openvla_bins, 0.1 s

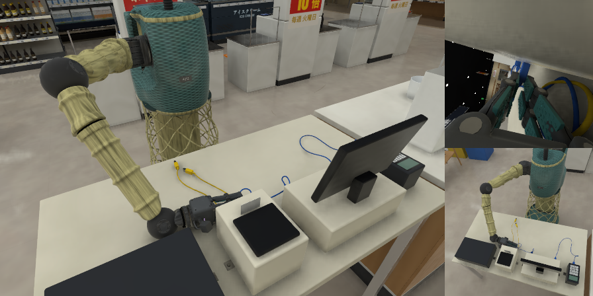R 49 166 793, 94 -20 29, -1 81 59, 11. Base. Camera 1444, -3 -81 -58

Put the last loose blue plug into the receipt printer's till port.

128 128 128 128 128 128 66 128 128 128
